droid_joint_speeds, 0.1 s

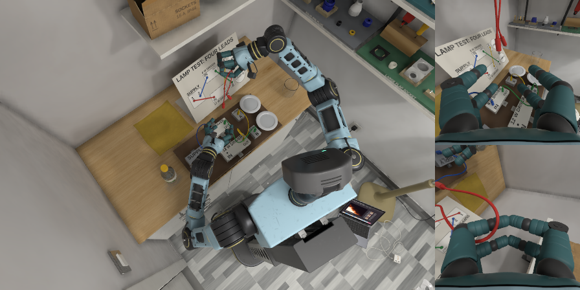R joints 89 23 -47 78 98 -77 -23, 561 10 506, 25 81 -53, 7 53 84, 0, tips 19 -3 110, 19 8 111, -19 6 111, -19 -5 110. L joints 3 27 -11 144 47 -61 84, 443 58 304, 64 -72 -28, -75 -66 -1, 66, tips 19 41 131, 19 -41 131, -19 -25 131, -19 26 131. Torso joints 824. Base. Camera 61 284 1260, 31 -17 -94, -47 -88 0

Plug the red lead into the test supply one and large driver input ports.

[0.00, 0.00, 0.00, -0.01, 0.00, 0.00, 0.00, 1.00, 0.000, 0.000, 0.000, 0.000, 0.000, 0.000, 0.000, 0.000, 0.000, 0.000, 0.000, 0.000, 0.26, -0.05, -0.04, -0.07, 0.02, -0.15, 0.11, 0.41, 0.000, 0.000, 0.000, 0.000, 0.000, 0.000, 0.000, 0.000, 0.000, 0.000, 0.000, 0.000, 0.000, 0.000, 0.000, 0.00]
